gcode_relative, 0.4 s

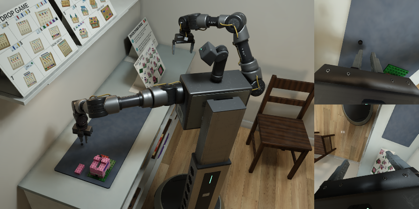R 453 61 1298, 0 0 -100, 0 100 0, 110. L 179 733 870, 0 0 -100, -38 -93 0, 23. Base. Camera -1102 649 2266, 73 -21 -66, -22 -97 6

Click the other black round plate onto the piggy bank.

T2 G91 G1 X23.0 Y13.7 Z-15.9 A-0.4 B0.1 C1.6 S23.4
